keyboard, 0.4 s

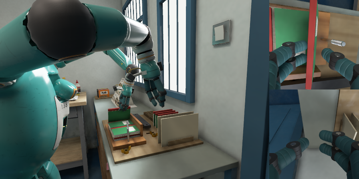R 81 126 528, 26 96 6, -31 2 95, 15, tips 0 -17 145, 12 16 146, -12 16 146. L -90 238 889, -33 93 17, -30 -28 91, 21, tips 0 20 145, 12 -18 147, -12 -18 147. Base. Camera 392, -1 15 99, 100 4 0

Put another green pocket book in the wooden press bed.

L> f2 w1 e1 l1 z18 thumb 0 7 0 index 0 -7 0 middle 0 -7 0
